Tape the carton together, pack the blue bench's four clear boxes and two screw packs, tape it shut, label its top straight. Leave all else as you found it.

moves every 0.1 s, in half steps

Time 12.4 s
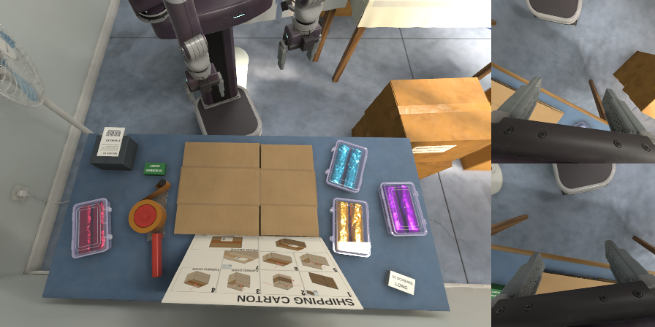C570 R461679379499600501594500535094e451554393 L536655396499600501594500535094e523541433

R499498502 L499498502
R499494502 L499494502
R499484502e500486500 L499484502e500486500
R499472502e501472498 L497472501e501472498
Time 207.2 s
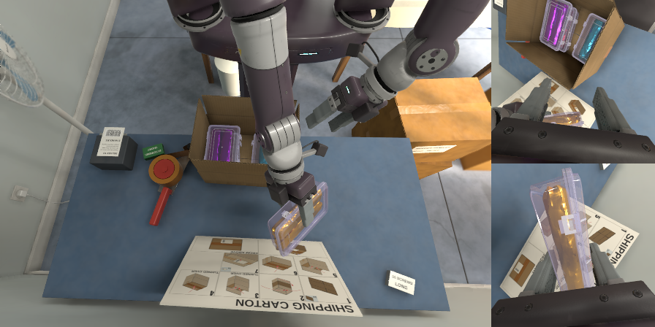C570 R524639269525582448565446446051e492535336 L540623318450586491585551513065e567510352

R377442506497524501500
R382442510497522501500
R392444513495520502500
R404448513493518502500
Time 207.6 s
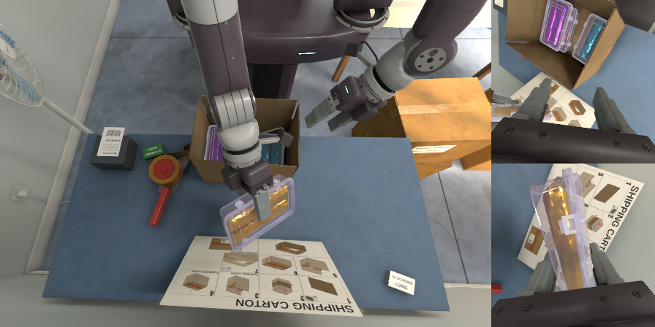C570 R500627270516580442556444438051e480524344 L539623319450586491585551513065e567510351

R420448512490514503500e469460529 Le499500502
R442442501480502504500
R470438494471486505500
R514462515482468502500
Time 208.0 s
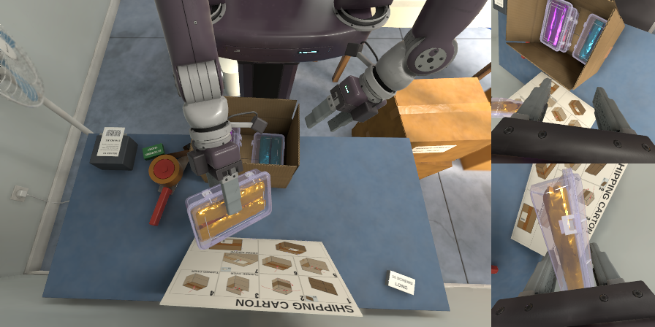C570 R488617271513573433555439443051e474517351 L539623319450586491585551513065e567510351

R550492545499454497500
R571514571510446495500
R575524590517444495500
R568528602518448498500
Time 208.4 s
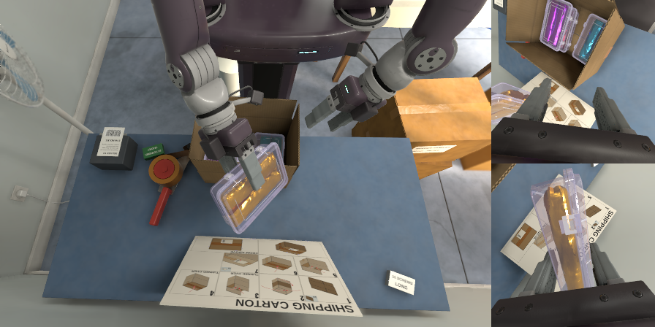C570 R501616284539573444571437467051e474513350 L539623319450586491585551513065e567510352

R559530610520452498500
R552530618523452500500
R546530628525450500500
R536530635527450501500
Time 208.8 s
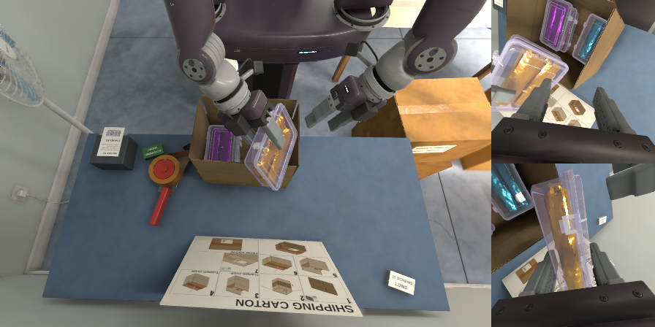C570 R512622308554580473579441484051e476511348 L539623319450586491585551513065e567510352

R525524629527454501500
R513514583517472500500
R503506533506490500500
hold
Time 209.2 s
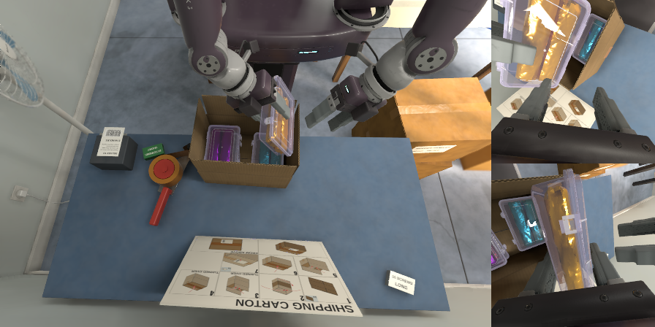C570 R516626326557582495582442494051e478511346 L539623319450586491585551513065e567510352

R499498502
R499502502e498506506 Le499506510
R501526503
R501552504
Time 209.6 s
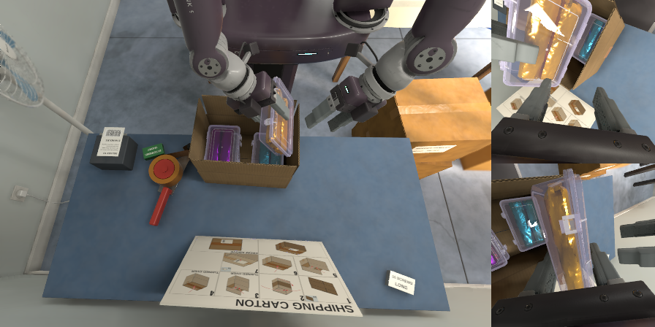C570 R516628326557582496582443494051e479513345 L539623319450586491585551513065e567511353

R501574503
R502592501500500500500
R502602501
R499604502
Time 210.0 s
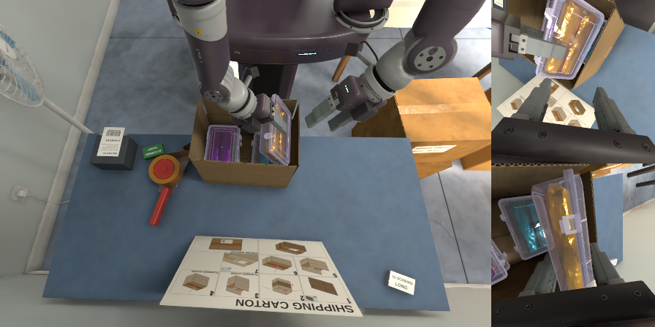C570 R517644326558582496582442494051e482531334 L539623319450586491585551513065e566510353

R499604502
R501600503
R501592503
R501580503
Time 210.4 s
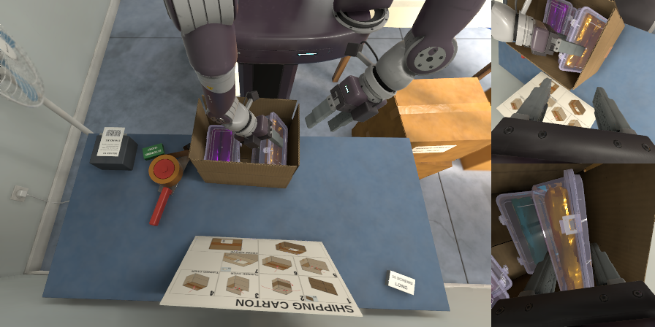C570 R517667326558582496582442494051e484552326 L539623319450586491585551513065e566510353

R504558501
R503536503500500500510
R499510502500500500503
R495490502499500502506
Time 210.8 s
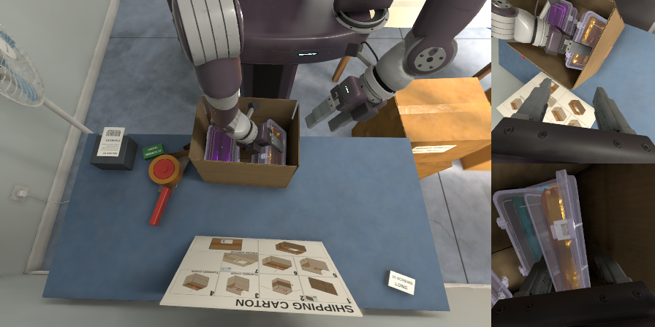C570 R518678326558582496581442494060e485561324 L539623319450586491585551513065e567510353

R493478502
R492478504500500500527
R491482501
R490490503e489490507
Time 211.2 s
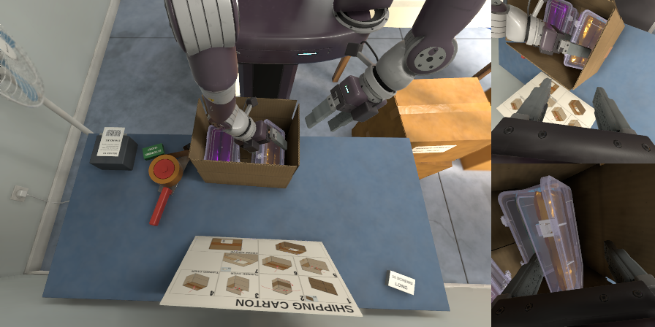C570 R516673326557582496582443494091e484557325 L539623319450586491585551513065e567510353

R490510503500500500503
R491528501
R495538502
R497538501
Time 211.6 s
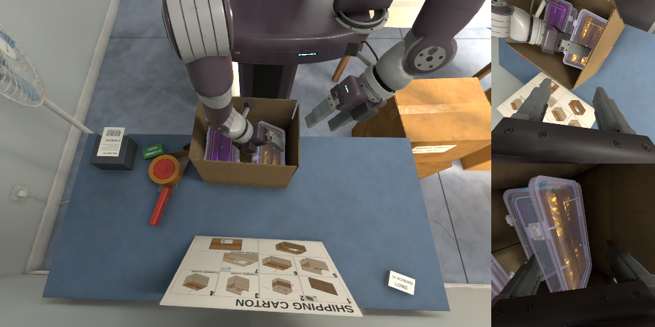C570 R515677327557582496582443494094e482562324 L539623319450586491585551513065e566511353

R497532501
R495522502
R489500502
R482476502
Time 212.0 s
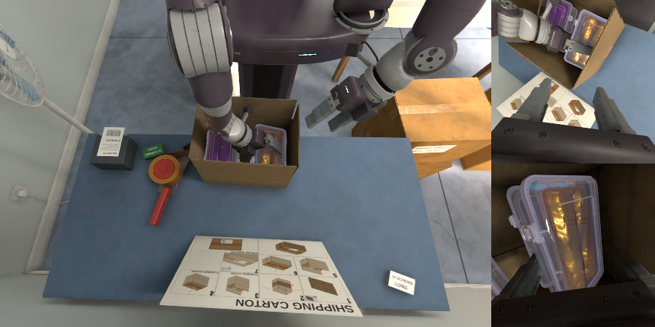C570 R514683327557582496582442494094e481566323 L539623319450586491585551513065e566511353

R482452502
R486444504
R494462504
hold
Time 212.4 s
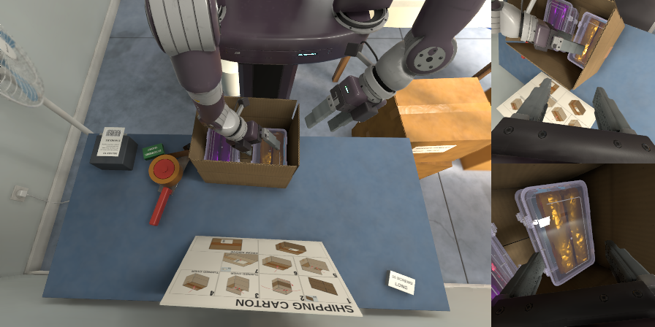C570 R511674327557582495582443494094e478557324 L539623319450586491585551513065e567511353

hold
R500498500
R497490501500500500485
R493454502
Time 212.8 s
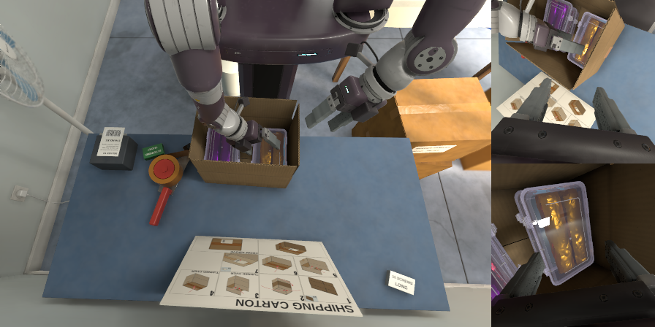C570 R511673327557582496582443494094e478556324 L539623319450586491585551513065e566511353

R489414502500500500472
R488396504
R487394506500500500485
R486394504
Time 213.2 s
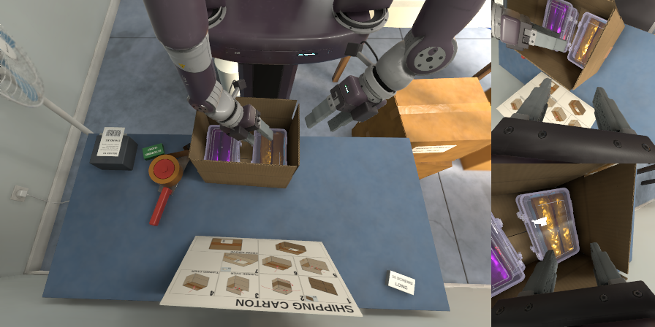C570 R508653327557582495582443494050e475536330 L539623319450586492585551513065e567511353

R486400504
R492438504e490442535
Re497482514
hold
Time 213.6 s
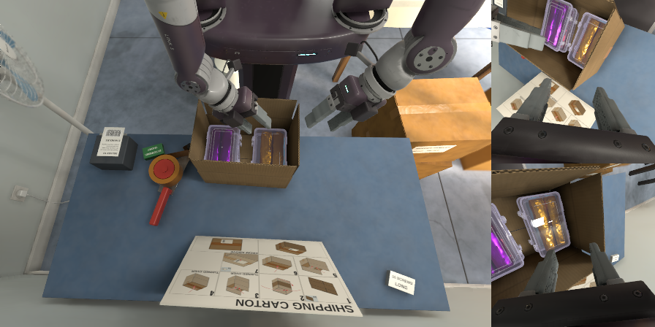C570 R506639327557582495582443494050e473523337 L539623319450586492585551513065e566511353

R500498500
hold
B500500499
B500504491
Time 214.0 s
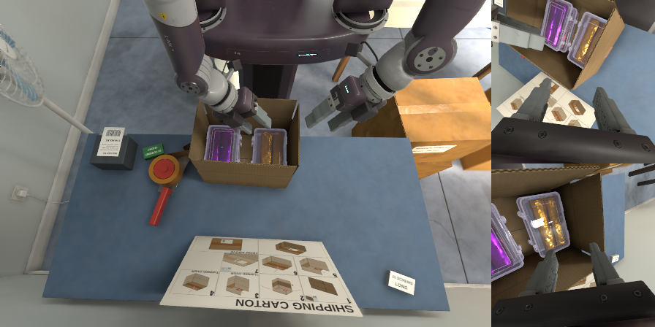C570 R506639327557582496582443494050e472523337 L539623319450586492585551513065e566511353

B500512476
B500520460
B500526447
B500531437
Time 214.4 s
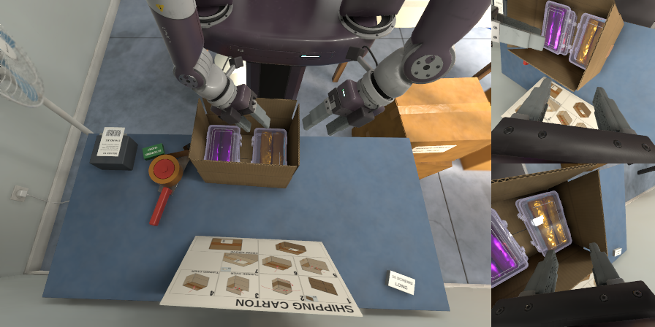C570 R506639328557582490581443485050e474523342 L538623317450586497586551504065e569511348

B500533432
B501533432
B501530437
B500525447
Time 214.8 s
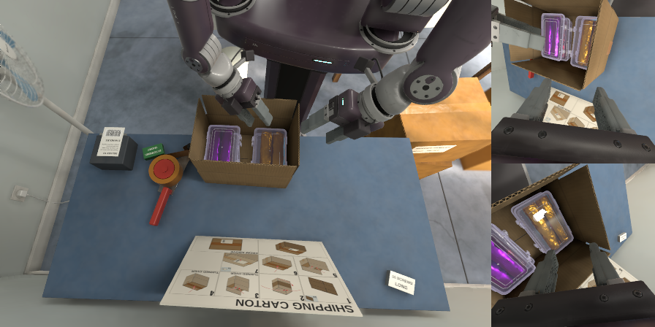C570 R507639331553582479576443470050e478523350 L536623313450586507585551487065e572511337

B500519460
B500512476
hold
hold
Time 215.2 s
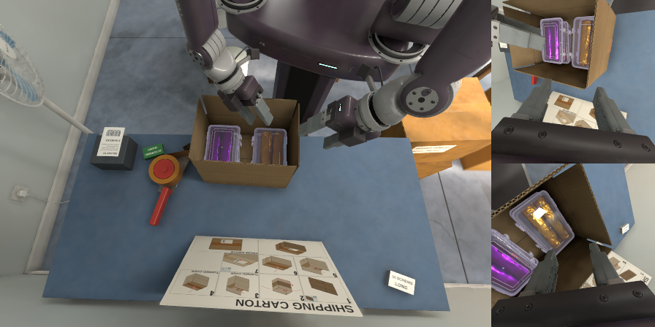C570 R508639331551582474574443464050e479523354 L535623311450586511584551480065e573511333

hold
hold
hold
hold
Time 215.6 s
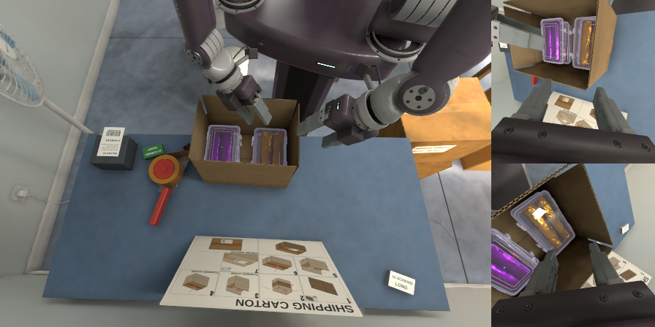C570 R507639332551582474573443464050e479523354 L534623312451586511584551480065e573511333

L514524479517468500503e501514456
Re498500499 L524550455535436497506e502534414
L531562441539422499500e513548409
L536562434536420500503
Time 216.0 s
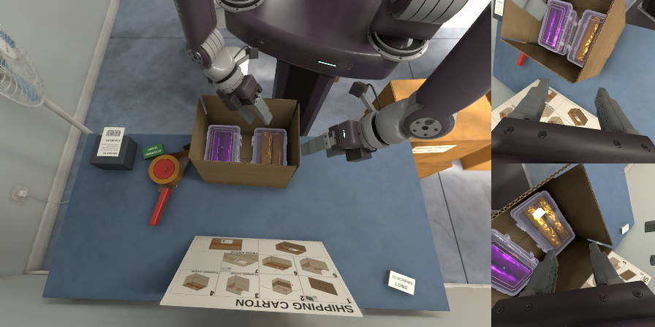C570 R507639332551582474573443464050e479523353 L538631303448585509584550522071e574517319

L541562430534418501500
L548562428531418502503
L554562424528418504500
L560562419526420505504
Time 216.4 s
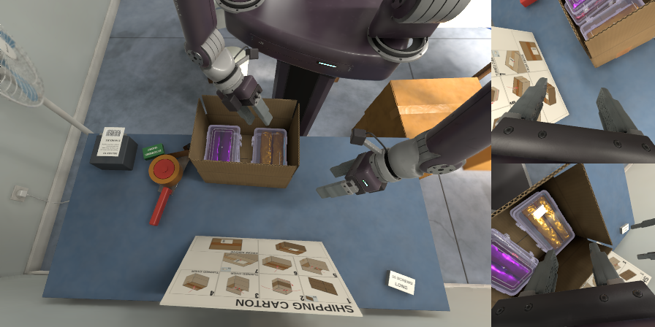C570 R507639332551582474574443464050e479523354 L548645287444582498553538576077e581530305

L567562417523420506500
L575562418521420507500
L581560420516420508500
L588558423514422509505
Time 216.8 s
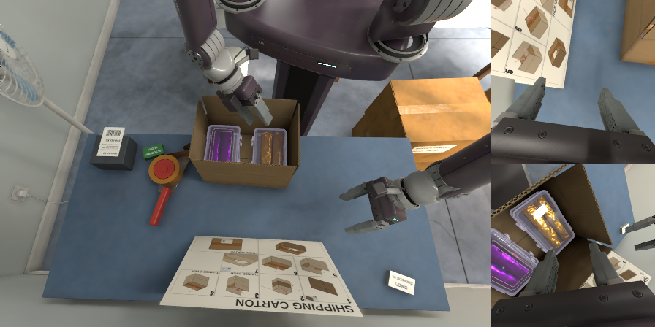C570 R507639331551582474574443464050e479523354 L563658268445581480500524597081e593544296

L593556427511424512500
L598552430508426513503
L603550434506428513500
L608548438505430515500
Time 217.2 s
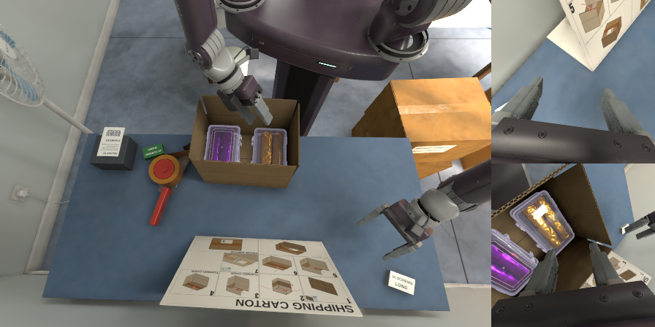C570 R507639331551582474574443464050e479523354 L584670253453578459448513584089e606558294

L613544444501432515500
L617542450499434515505
L619538457497436516500e552560510
L614532464493440514500
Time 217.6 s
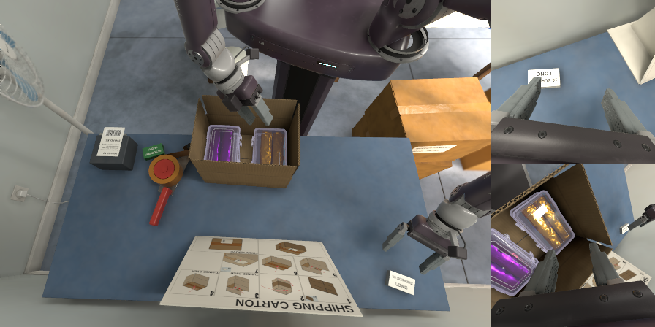C570 R507639331551582474574443464050e480523354 L608679241467573440414503551094e617572296

L573520479495462509500
L528504493497484501500
hold
hold
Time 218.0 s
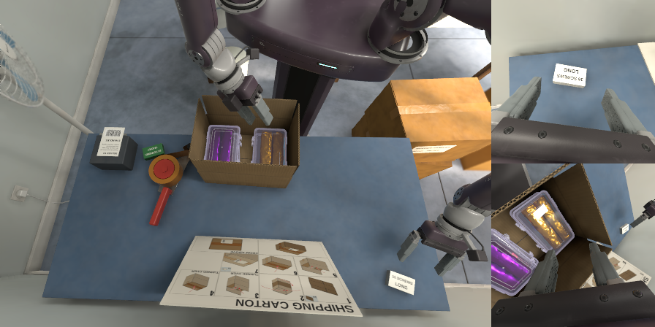C570 R508639331551582474574443464050e480523354 L618682238475571434407500536094e621577297

hold
hold
hold
L500496500
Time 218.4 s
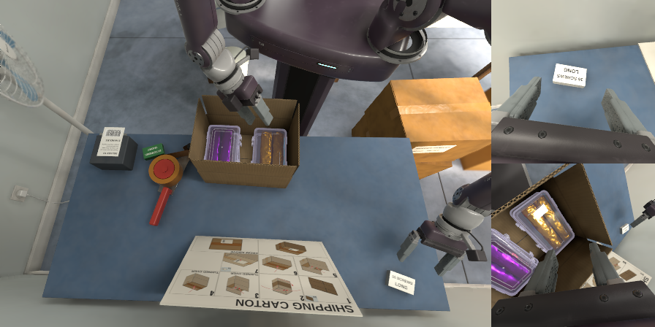C570 R508639331551582475574443464050e480523354 L618682238475571434406500535094e621577297

hold
hold
hold
hold
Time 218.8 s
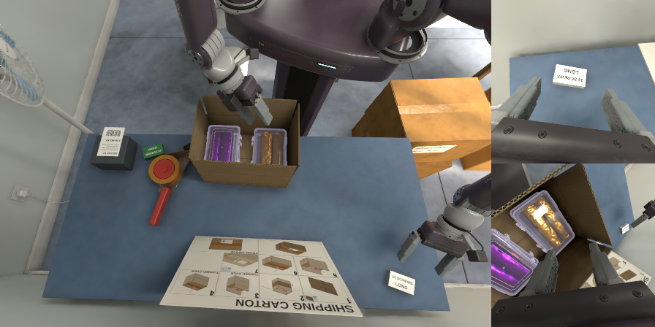C570 R507639331551582475574443464050e480523354 L618682237475571434406500535094e620576297

L494526481
L489552458500498500500
L486562449
L487556451498498499500
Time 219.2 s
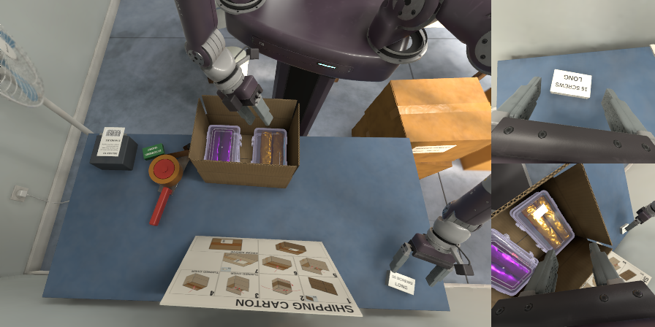C570 R508639331551582474574443464050e480523354 L616691230475571434406500535094e617588294

L491544465
L493530477498498499500
L494524481
L493522483
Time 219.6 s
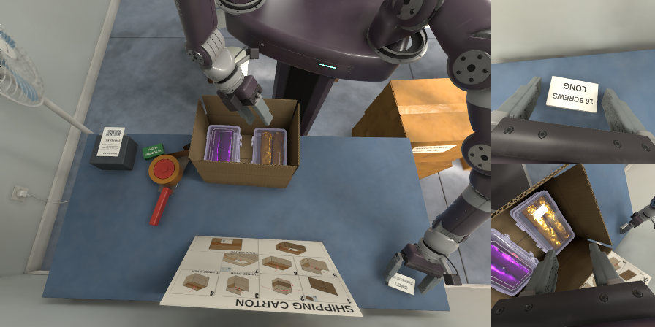C570 R507639332551582474574443464050e480523354 L614700223475571434406499534094e614599294

L495514490
hold
hold
L501496503498500499496
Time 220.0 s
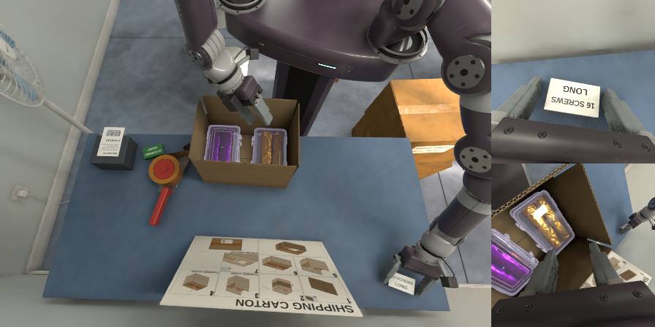C570 R507639331551582475574443464050e480523354 L613702222475571434406500534093e613602294

hold
L499498504500500500496
hold
L499498502500500500496
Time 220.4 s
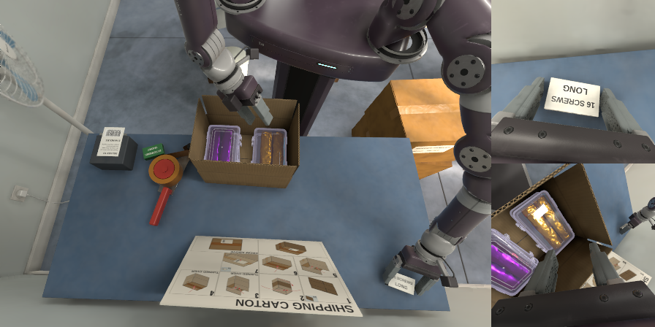C570 R507639331551582474574443464050e480523354 L613702222475570433406500534086e613602294

hold
L499496502500500500496
hold
L499496502500500500496
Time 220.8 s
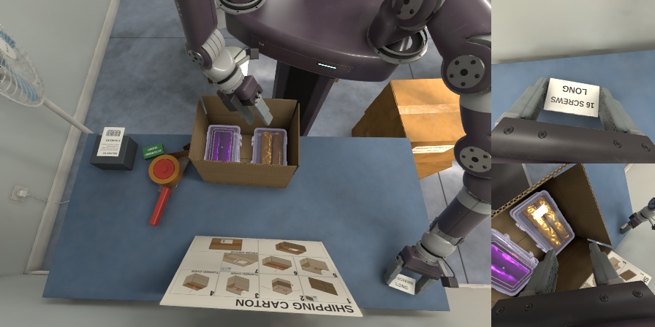C570 R507639331551582475574443464050e480523354 L613702222475571434406500534075e613602294

hold
L499498502500500500496
hold
L499492504
L500472511
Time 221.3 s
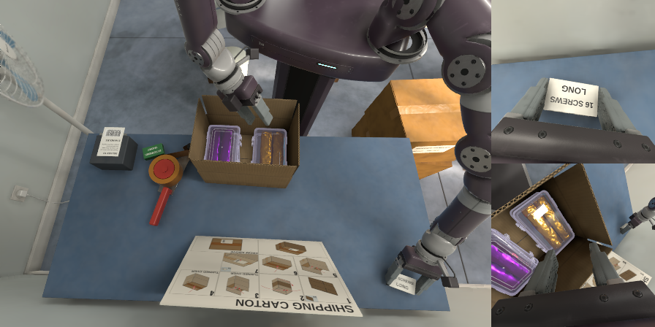C570 R507639331551582475574443464050e480523354 L613701222475571434406500534074e613602294

L503446516
L504434518500500500506
L502436518
L500460511
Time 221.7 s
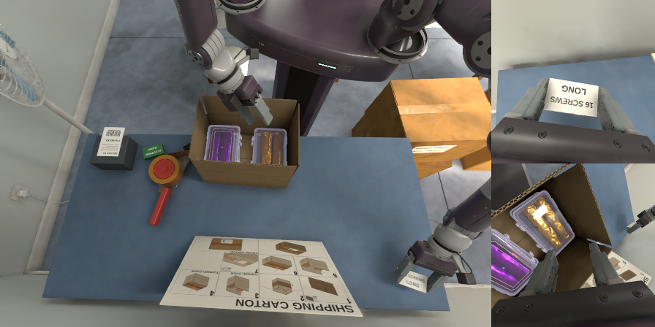C570 R507639331551582475574443464050e480523354 L615690225476571433406500534074e615588293

L499484504
hold
hold
R456492461488516511500
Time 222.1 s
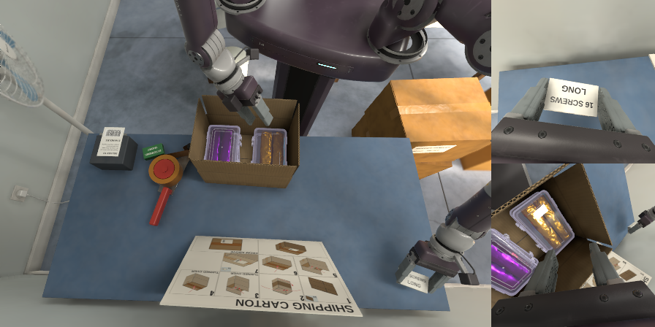C570 R508639331551582475574443464050e480523354 L615688225476571434406500534074e615586293

R413484421478532522500
R392474409474538525500
R385470416476538526503
R378464426477538528500
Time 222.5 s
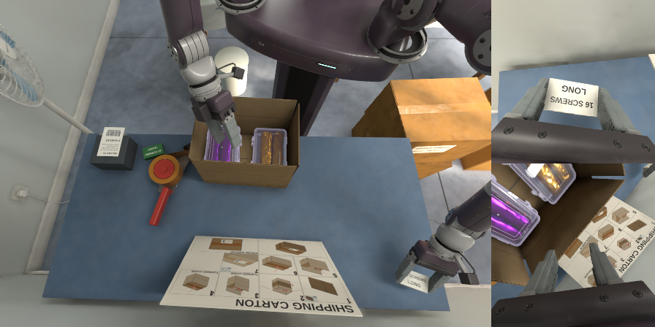C570 R484635311524582449572449453053e478521360 L615688225476571433406500534074e615586293

R374462435479538529500
R372460449482540528500
R370462461485540524500
R371468476490540524500
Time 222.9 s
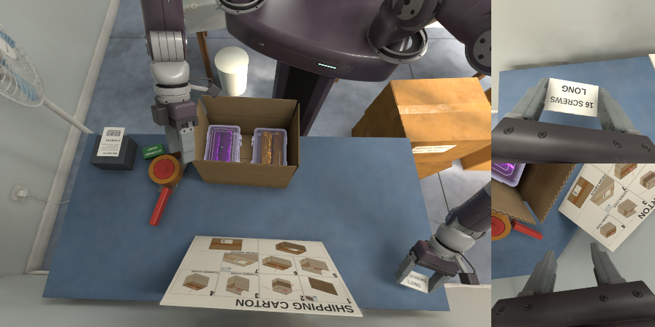C570 R460628302497578437567455441053e476521365 L615688225476571433406500534074e615586293

R372478489495542521500
R377490506498542518500e488520509
R386502517503540516500e480518497
R399522528510536508500
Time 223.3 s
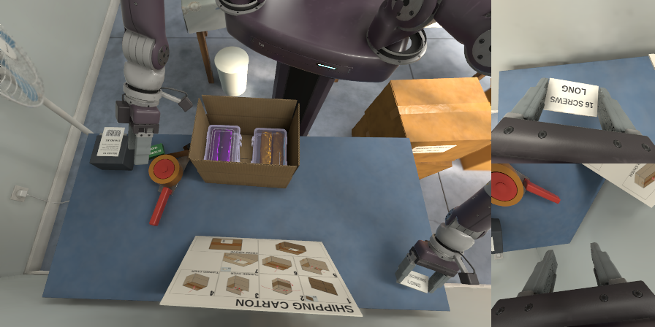C570 R435627301469575441553462424053e473524366 L615688225476571433406500534074e615586293

R417542539516532497503
R442568550520528486500
R463588557525524477500
R477604566529524472500
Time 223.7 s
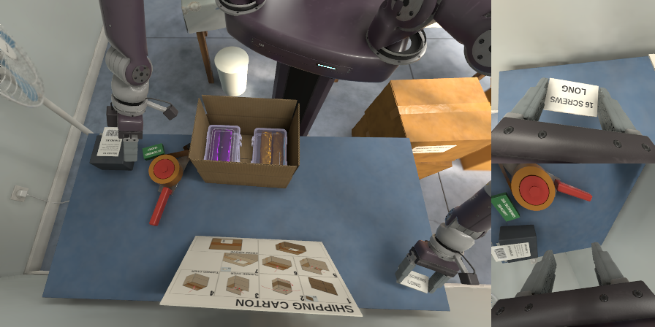C570 R422643312468587463531473409056e465531362 L615688225476571434406500534074e615586293

R485608569530522468500
R491590562524520472500
R492566548517516481500
R494556542514514484500
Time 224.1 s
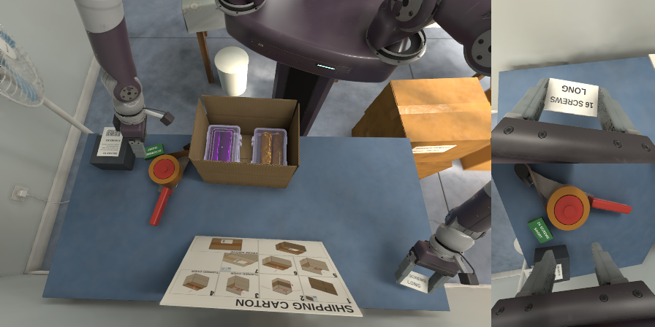C570 R420661323482597481514484402056e452540355 L614688225476571434406500534074e615586293

R494554540516514484500
R494544534513512488500
R496534528508510488500
R496528524506508489500
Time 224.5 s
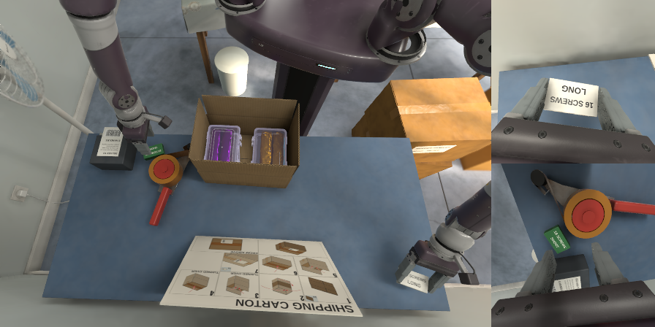C570 R420670329491599491504491400056e445548353 L614688225476571434406500534074e615586293

R496526524507508492500
R497526522509508493500
R497526520507508492500
R497526520507508492500
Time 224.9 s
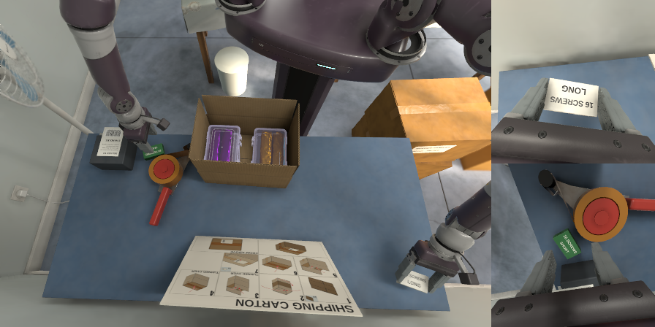C570 R419675333496600496498496400056e442553353 L615688225476571433406500534074e615586293

R497526522507508492500
R497516516
R498504506
R501498503500500500500
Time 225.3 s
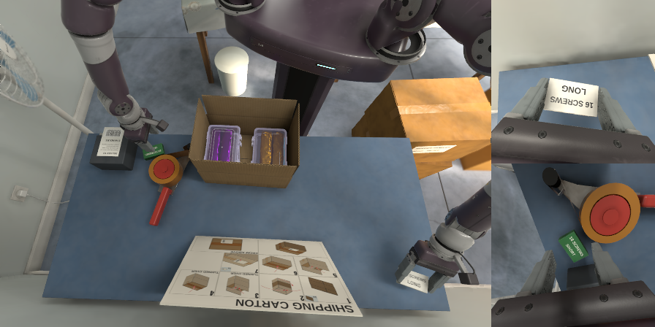C570 R419679336500600500495500400056e440557353 L614688225476571433406500534074e615586293

hold
hold
B497495505
B491484516
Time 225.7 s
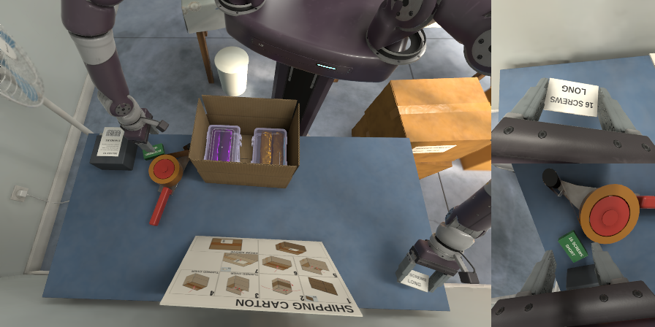C570 R419679335499600500496500400056e440557353 L616689227476571434406500533074e615586294

B484472528
B478462538
B474454545
B471448551
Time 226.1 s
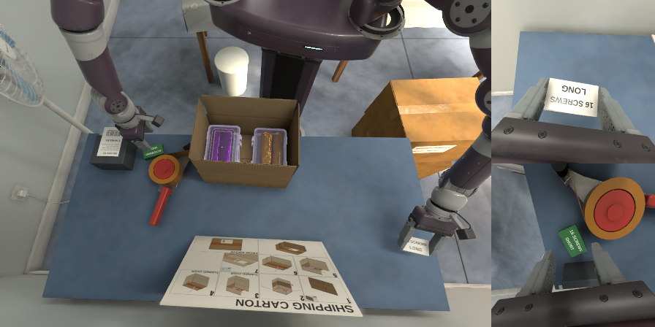C570 R414679337500600500507500400056e433557357 L622688253484570431402500522074e615585316

B470445554
B471447554
B473451550
B476457543
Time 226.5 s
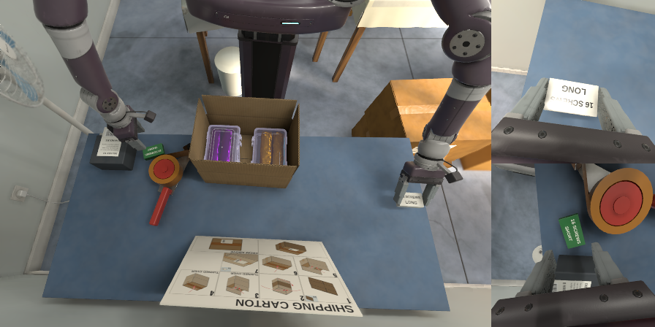C570 R408679337500600500523500403056e424557359 L627688286495570429400500506074e610586348

B480465534
B486476524
B493488512
hold
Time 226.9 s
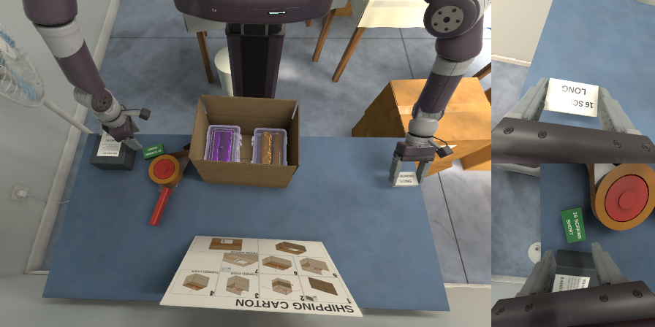C570 R404679338500600499529499404056e419557360 L626687300500570429400500500074e605586363

hold
hold
hold
hold
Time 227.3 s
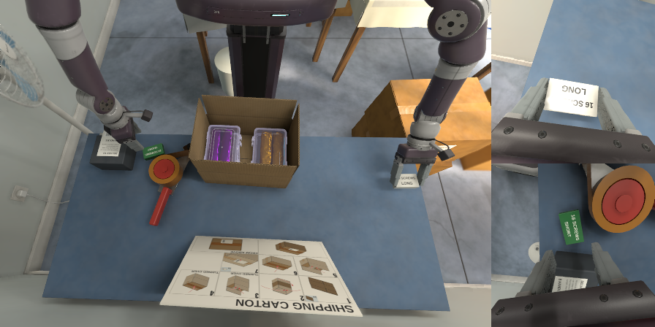C570 R406679337500600500529500404056e419557360 L627689299499571429400500500074e605586363

hold
hold
hold
R497498503 L454468492503510503500
